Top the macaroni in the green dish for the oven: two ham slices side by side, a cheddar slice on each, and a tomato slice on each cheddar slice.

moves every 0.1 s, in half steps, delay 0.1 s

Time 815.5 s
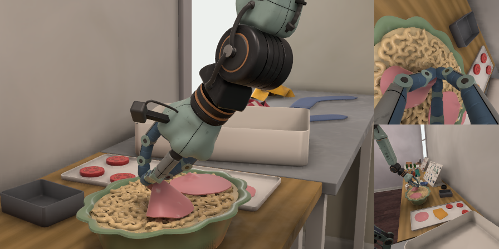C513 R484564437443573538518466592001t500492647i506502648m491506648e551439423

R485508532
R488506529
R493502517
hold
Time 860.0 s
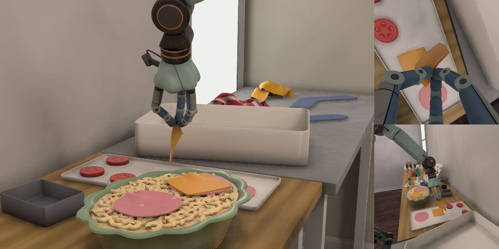C513 R495562523502593538596488525001t500484646i503499647m493502646e549450462

hold
hold
hold
hold
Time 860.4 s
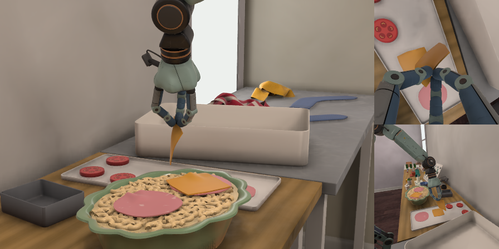C513 R495562523502593538596488525001t500484646i503499647m493502646e549450462

hold
hold
hold
hold
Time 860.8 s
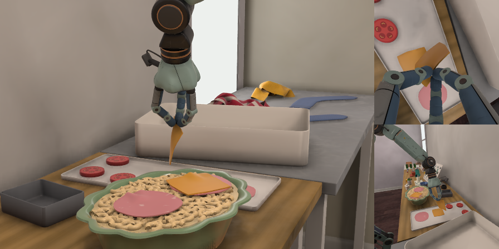C513 R495562523502593538596488525001t500484646i503499647m493502646e549450462

R498488474502490499500
R497474447501478497500
R499464424499472498500
R497464411499468498500
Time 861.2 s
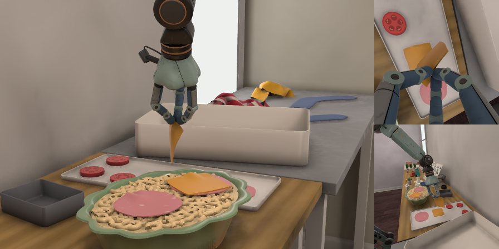C513 R494558515499592538593486534001t500484646i503499647m493502646e551447459

R496470405498464496500
R495476403498464496500
R495482403498466496500
R496488401498464496500
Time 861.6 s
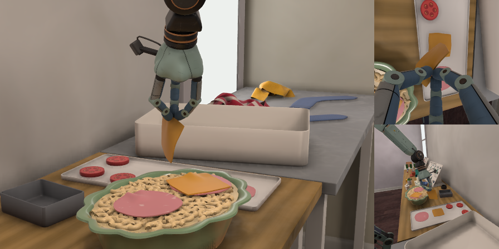C513 R493552494491592537581485557001t500484646i503499647m493502646e557437448

R496496401499464498500
R496502401499464498500
R496506403498466496500
R496508401498466496500
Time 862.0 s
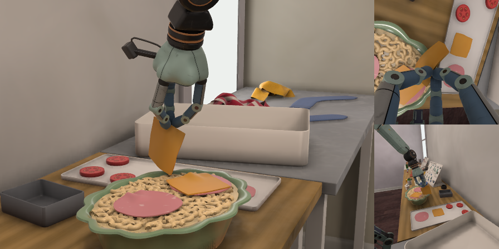C513 R492551473483593534562483576001t500484646i503499647m493502646e562433440

R496508401498464496500
R495508403498464496500
R495508403498466496500
R495510408499468498500
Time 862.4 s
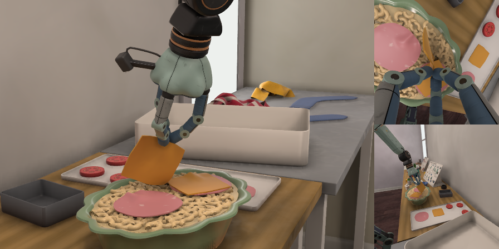C513 R492553451478593529539482590001t500484646i503499647m493502646e563431433

R492518428499474498500
R486526451497480499500
R477534483497490499500
R474542507
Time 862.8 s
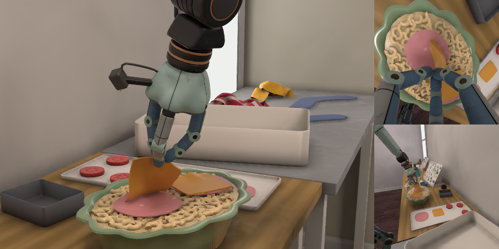C513 R489557437474594524523482596001t500484646i503499647m493502646e561432428

R474542520
R474538523
R476534524
R478528523
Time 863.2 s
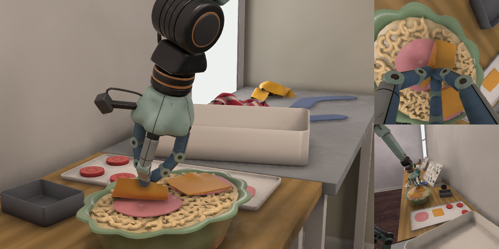C513 R483566441474594524522482596001t500484646i503499647m493502646e552438429

R479522520
R481518519
R488510511
hold
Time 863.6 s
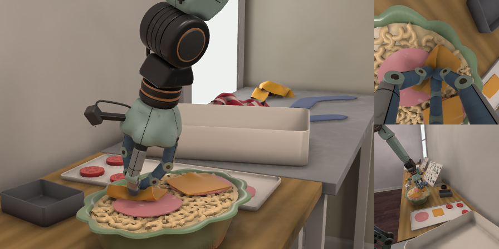C513 R479571445474594523522482596001t500484646i503499647m493502646e546443432

hold
R504478503
R506456508
R511444512
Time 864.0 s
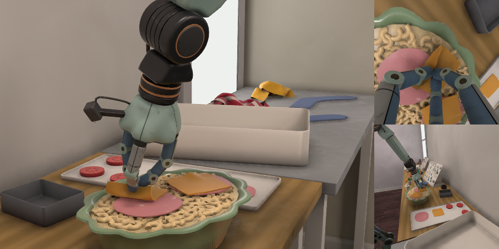C513 R479568446474594524522482596001t500484646i503499647m493502646e547442432

R511444512
R514446510
R521450509
R528464506
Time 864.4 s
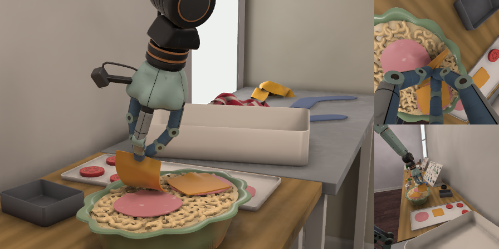C513 R482556448474594523522482596001t500484646i503499647m493502646e556435432

R530482502
R517502493
R502520486
R493526479
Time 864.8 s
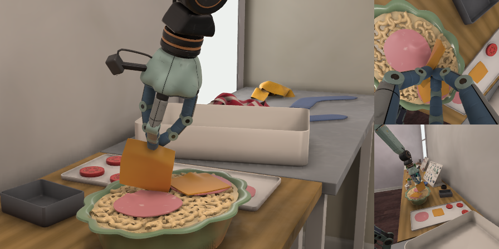C513 R487553448474594523522482596001t500484646i503499647m493502646e562431432

R492524475
R491520473
R489520474
R490520476
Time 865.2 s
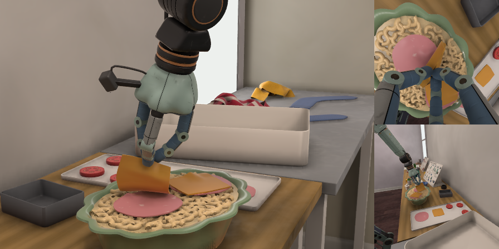C513 R485559442474594524522482596001t500484646i503499647m493502646e557434431

R491522478
R492524480
R493522481
R493522481
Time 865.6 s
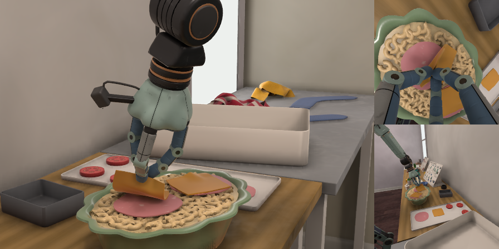C513 R483563438474594524523482596001t500484646i503499647m493502646e553437429

R494520485
R497512490
R498504496
R500500500
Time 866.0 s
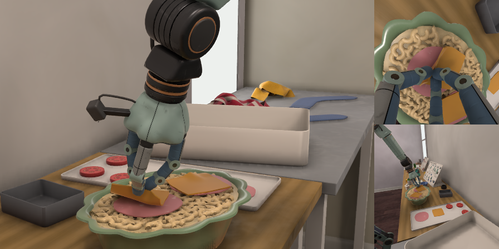C513 R482567435474594524523482596001t500484646i503499647m493502646e550439427

hold
hold
R503500494
R510500488
R510500486
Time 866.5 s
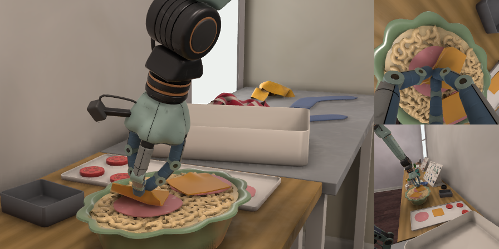C513 R483567434474594523523482596001t500484646i503499647m493502646e550439427

R510500486
R512502485
R510502486
hold
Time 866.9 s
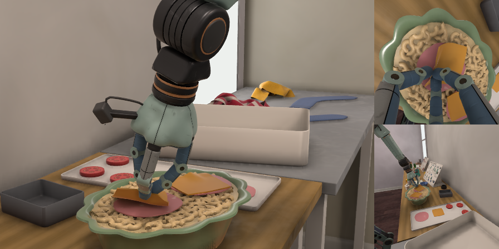C513 R485567431474594524523482596001t500484646i503499647m493502646e551439425

hold
R500500500
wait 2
Ri485494490
R499498503t500506497i491498493m509496494
R496498505t500500499i504505498m498503498
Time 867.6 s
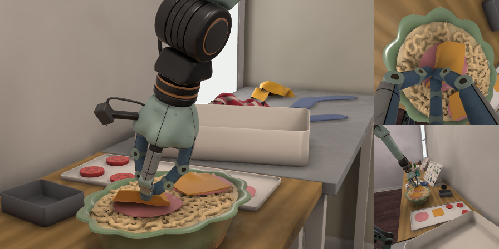C513 R485567430474594523522482596001t500484646i503499647m493502646e551438425

R494498505t500499501i510509500m492506500
R496496505t500488501i519513500m484510501
R496494505i518512501
R496492502i512507501
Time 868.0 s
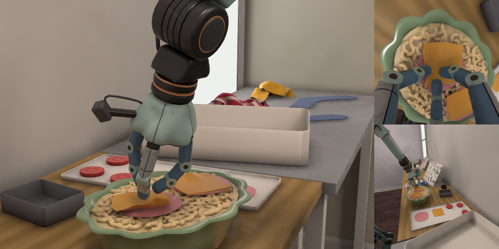C513 R484566431474594523523482596022t500479646i515509646m484510646e551438425

R496488502t500497500
R496472502502500504500t500488500i512507500m488507500
R494452505505500506500t500476500i521512500m478512500
R485434515508500507500t500467500i530517500m470517500
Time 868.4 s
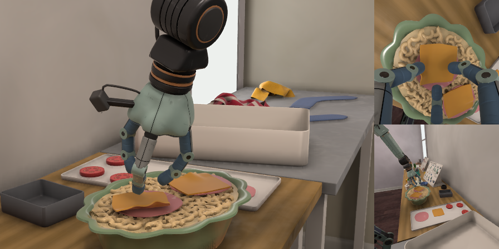C513 R483561432473593524523482596048t500468647i527516647m473516647e553437426

R473426526509500509500t500463500i533519500m466519500
R460434536510500511500t500469500i530518499m470517499
R452450543510500511500t500480500i520512499m480512499
R456468541507500510500t500492500
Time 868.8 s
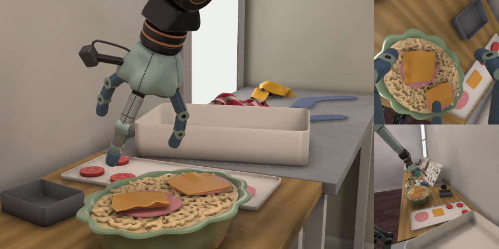C513 R477547438466589530524477594134t500425647i565537647m435537648e560432427

R467482531505500506500t500495500
R483492516t500496499
Rt500497499
R500498500501500502500t500500499
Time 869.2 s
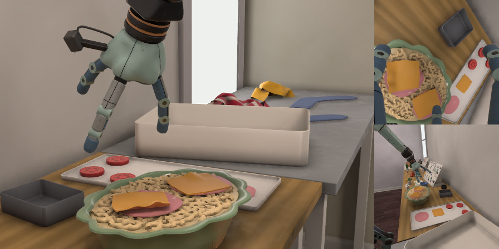C513 R471543444463587533525475594142t500418647i571541647m429541647e559433428

R500500500t500501500
hold
hold
hold
hold
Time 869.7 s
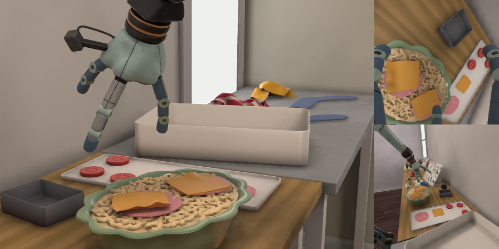C513 R471543444463587533525475593142t500418647i571541647m429541647e559433428

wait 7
B500497500
B500493500
B501487500
B501482500
B501478500
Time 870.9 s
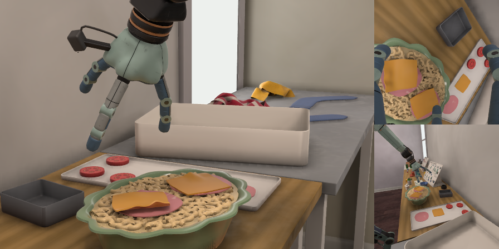C513 R472543446463587533525475593142t500418647i571541647m429541647e560433431

B501474500
B501470500
B502467500
B502465500
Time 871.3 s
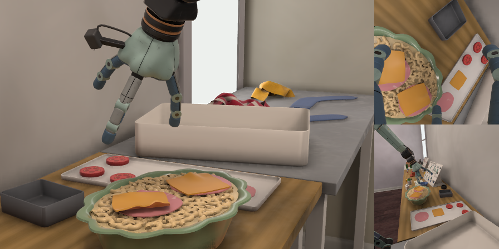C513 R476543456463587533525475593142t500418647i571541647m429541647e565433441

B502464500
B501464500
B501464499
B502465499
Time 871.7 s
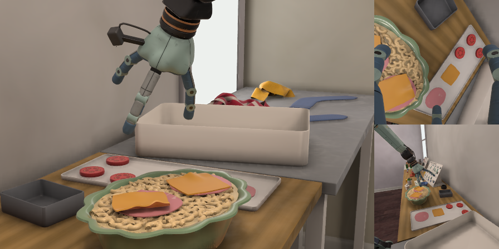C513 R482543471463587533525475593142t500418647i571541647m429541647e571433455

B502466500
B502468500
B501471500
B501475500
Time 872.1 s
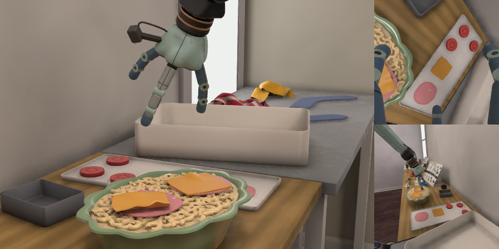C513 R488543485463587533525475593142t500418647i571541647m429541647e576433469

B501480500
R499500498 B501485500
B500490500
B500495500
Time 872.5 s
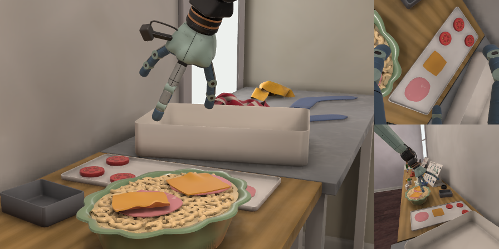C513 R492543493463587533525475593142t500418647i571541647m429541647e580433478

hold
hold
hold
hold
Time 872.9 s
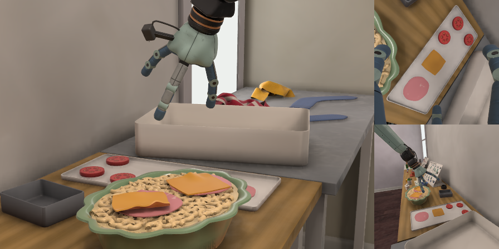C513 R492543494463587533525475593142t500418647i571541647m429541647e580433479

hold
R498492501
R496476502e499476498
R496462502501500502500e495458498
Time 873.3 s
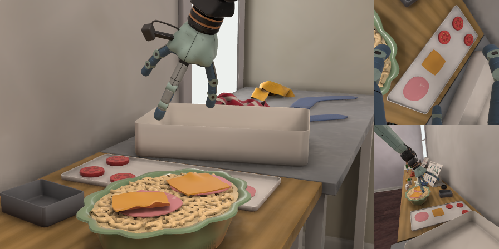C513 R492543494463587533525475593142t500418647i571541647m429541647e581433479

R495462503e489450497
R500488500499500498500e489470497
R505502497
R509506495499500498500
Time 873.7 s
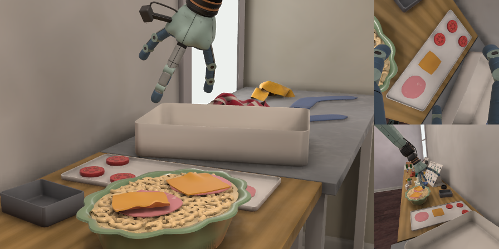C513 R491536495462586533526475593142t500418647i571541647m429541647e579424478

hold
hold
hold
R491512509500494496500t500509500i492495500m508495500
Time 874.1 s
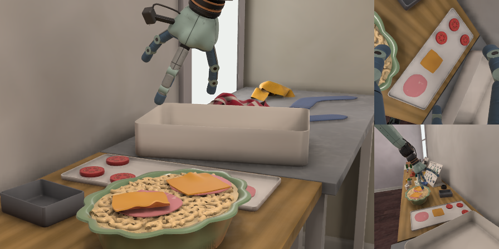C513 R493536494462587533525475593142t500418647i571541647m429541647e579424478

R486524516498486492500t500512500i490494500m510494500
R475536526495478487500t500511500i490494500
R471542531494474485500t500508500i491495500m508495499
R466548534493472483500t500506500i490494500m508495499
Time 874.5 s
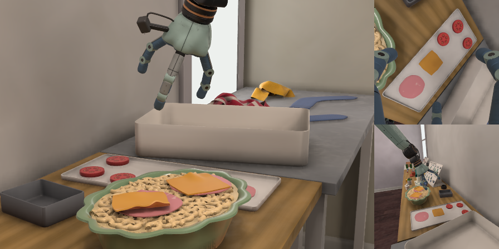C513 R489541497465589529515475596125t500429647i561535647m439536647e575427481

R466550534493470483500t500505500i490494500m509495500
R467550533493470483500t500506500i491495500m510494500
R467548533493470483500t500507500i490494500m510494500
R468548535495470482500t500507500i490494500m510494500
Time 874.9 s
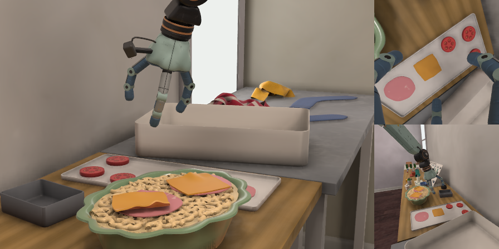C513 R482552504472594518491479597105t500436647i550529647m448530647e564437487

R467550535495468482500t500508500i490494500m510494500
R467550533493470483500t500508500i490494495m510494496
R467550533494470485500t500508500i496498499m509495494
R467550533494470485500t500508500i495497495m505497496
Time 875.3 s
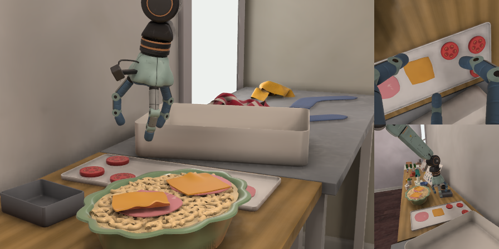C513 R475563511483598509467486594080t500446647i539522646m461523646e554450493

R467550533495470482500t500511496m502499497
R468554530495470482500t500502499i498499499m502499499
R470558529494472485500t500504500i494497498m506496498
R472564528496480488500t500503499i500500499m501500500
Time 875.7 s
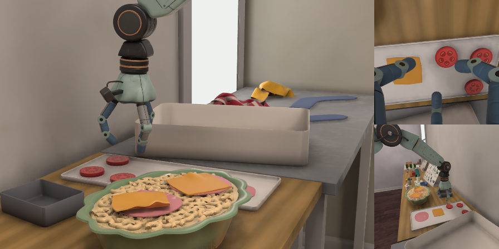C513 R468574517495600502446495584065t500457645i534519642m466520641e544469499

R474570525499490494500t500508498i495497498m504498499
R483562516t500510498i493496498m507496498
R492546506t500499500i501501500m499501500
R498524501t500501500i498499499m501499499
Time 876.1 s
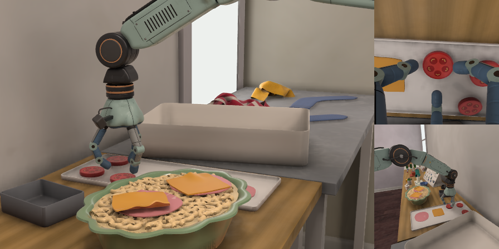C513 R463588522501600500438501578054t500463644i529517640m471517640e539490502

Rt500497497i506503500m493504501
R500500500t500499500i500500499m499500500
Rt500505497i496497498m504497498
Rt500499499i503502501m497501501
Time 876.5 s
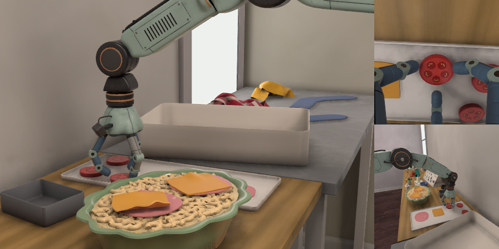C513 R463591522501600500438500578057t500462642i531518640m469518640e539492502

R500502500t500499498
R499504498499500503500
R498506496
R499506498
